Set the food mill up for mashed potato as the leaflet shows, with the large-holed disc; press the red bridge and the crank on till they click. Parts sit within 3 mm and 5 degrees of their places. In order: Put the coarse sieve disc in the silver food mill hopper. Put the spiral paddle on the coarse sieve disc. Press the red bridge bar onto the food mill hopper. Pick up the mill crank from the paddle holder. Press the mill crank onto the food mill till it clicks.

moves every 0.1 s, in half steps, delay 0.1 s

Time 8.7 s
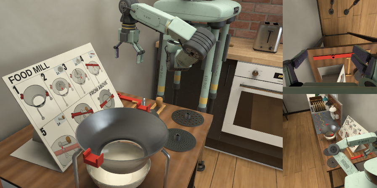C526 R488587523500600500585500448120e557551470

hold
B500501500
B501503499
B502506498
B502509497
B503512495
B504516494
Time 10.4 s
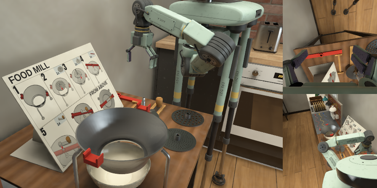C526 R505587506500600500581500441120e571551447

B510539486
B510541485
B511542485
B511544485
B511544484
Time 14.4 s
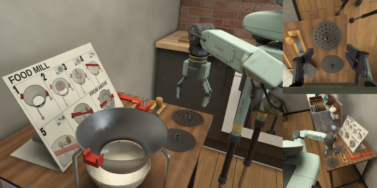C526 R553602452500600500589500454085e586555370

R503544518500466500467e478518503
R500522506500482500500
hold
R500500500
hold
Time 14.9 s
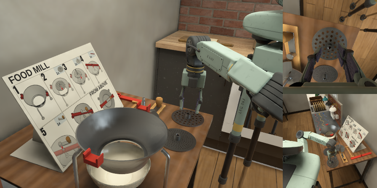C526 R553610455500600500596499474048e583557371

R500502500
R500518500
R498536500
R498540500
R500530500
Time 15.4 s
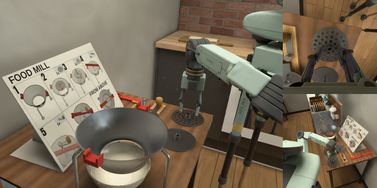C526 R553615455500600500596499473048e582559370

R502518500
hold
hold
R500500500500500500460
R500500500500500500460
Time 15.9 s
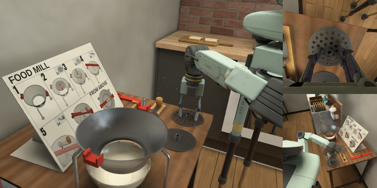C526 R553619455500600500596500473047e582560370

R500500500500500500460
R500500500500500500460
hold
hold
hold
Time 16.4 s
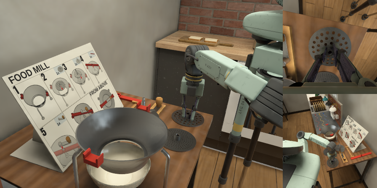C526 R553618455500600500596500473021e582560370

hold
hold
hold
R498480496
R491458488
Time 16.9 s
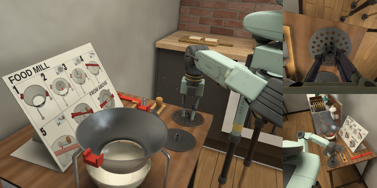C526 R553618455500600500596500473020e582560370

R477440469
R464430452
R457426444
R453424440
R451424436
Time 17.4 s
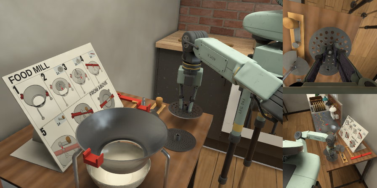C526 R545600444500600501596500473020e589559367

R453426436
R455426438
R453428438
R451430438
R449432434
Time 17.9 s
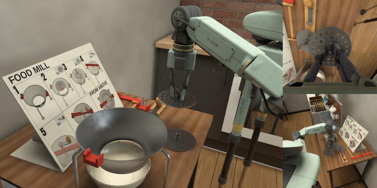C526 R532580427501600501596499473020e590555368

R445438427498498502500e497472516
R442448423e505460520
R438462419e503460522
R436474419e493470522
R434488415e483482519
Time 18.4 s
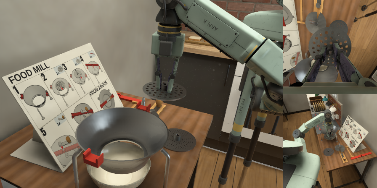C526 R517566406501600501597499474020e588547373

R436500415e475494517
R436514415e467508514
R436526417e459516514
R438542421
R445552429
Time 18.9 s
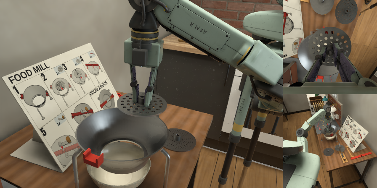C526 R498571381501600501597500474020e579550377

R460552448
R475544469
R487526485
hold
hold
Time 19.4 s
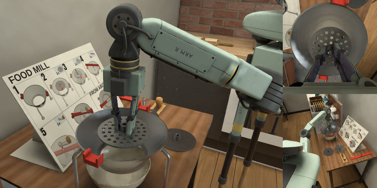C526 R492580373500600500597500474020e575555377

hold
R500516502
R500534502500502500500
R500550500500504498500
R498556498
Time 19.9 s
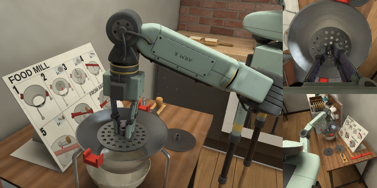C526 R492585373500600499596500473020e576558374

R498548500500502500500
R500540500
R502528500
R502522500
R502514500
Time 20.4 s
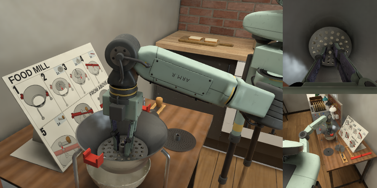C526 R492597373500600499596499472020e578563371

hold
hold
R502504500500500498511
hold
hold
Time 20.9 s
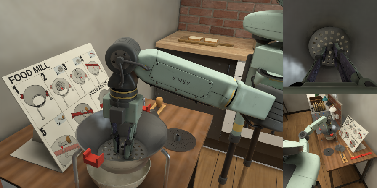C526 R492597373500600499596500472023e578563371

R500504500
hold
hold
R500492502500500500511
R500474506
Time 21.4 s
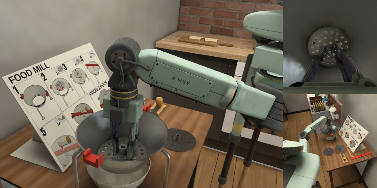C526 R492597373501600500596499472033e578563371

R503448520
R510428543500496500500
R513422557500488500500
R515420563500480500500
R517424571500474500500
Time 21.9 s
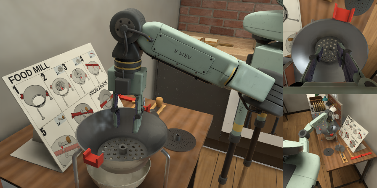C526 R495579385500600500598500480042e577553376

R518430579500472500500
R518446583500474500500
R520464591500474500500
R521484597502472500500
R523502599502472498500
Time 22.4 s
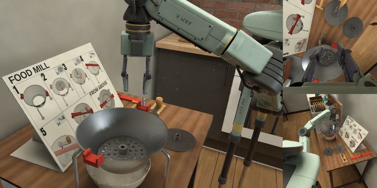C526 R500566409500600499600500506042e577544383

R523522597502474498500
R520540593502474500500e486514497
R518554583502472500500e482524493
R516566575502472500500e484524493
R514566553502476500500e480534489
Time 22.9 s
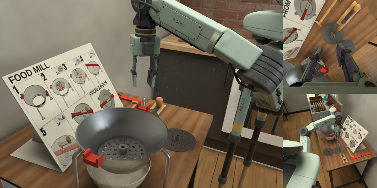C526 R505577433500600499595500532042e574546383

R507560526502482500500e483540485
R502544508502488500500e493528488
R500520502
hold
hold
